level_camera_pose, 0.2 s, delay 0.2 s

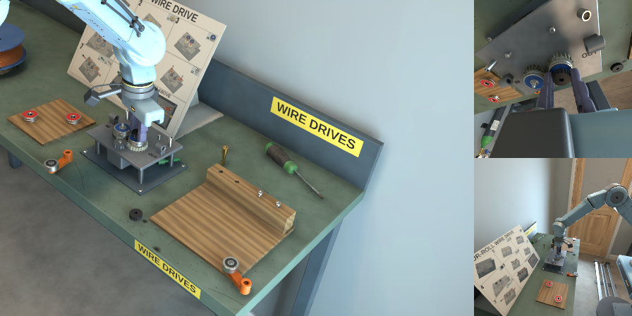R -132 617 913, -2 100 0, 61 1 -79, 24. Base. Camera 707, 8 59 81, 99 -14 0
R467654478498600500561501421024 B500500500

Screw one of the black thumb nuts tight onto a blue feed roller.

R470655479498600499472498404000
